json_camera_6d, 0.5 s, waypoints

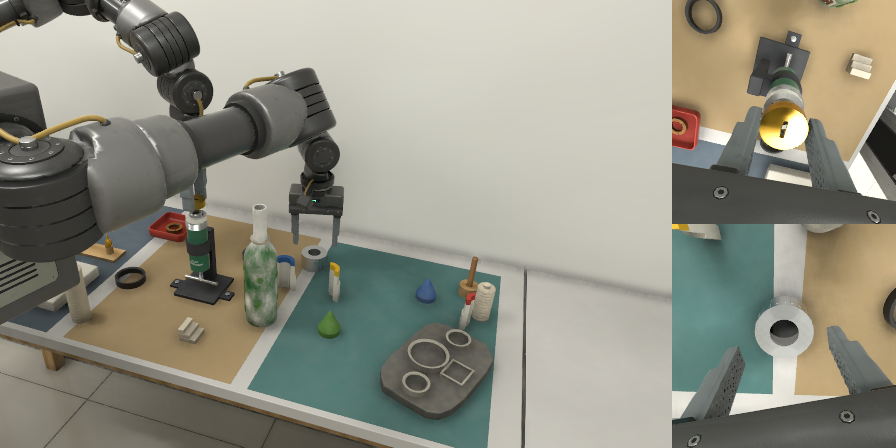R -45 32 1204, -5 86 51, -100 -6 0, 73. L -261 -47 1027, -5 86 51, -24 48 -84, 38. Base. Camera 710, 5 -86 -51
{"right": {"position": [-0.045, 0.032, 1.204], "rotation": [-0.031, 0.513, -0.858, -0.998, -0.057, 0.002], "gripper": 0.073}, "left": {"position": [-0.261, -0.047, 1.027], "rotation": [0.970, 0.164, -0.178, -0.237, 0.485, -0.842], "gripper": 0.038}, "base": [0.000, 0.000, 0.000]}

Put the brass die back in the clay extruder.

{"right": {"position": [-0.045, 0.032, 1.204], "rotation": [-0.031, 0.512, -0.858, -0.998, -0.057, 0.002], "gripper": 0.073}, "left": {"position": [-0.262, -0.040, 1.031], "rotation": [0.970, 0.165, -0.179, -0.238, 0.486, -0.841], "gripper": 0.030}, "base": [0.000, 0.000, 0.000]}
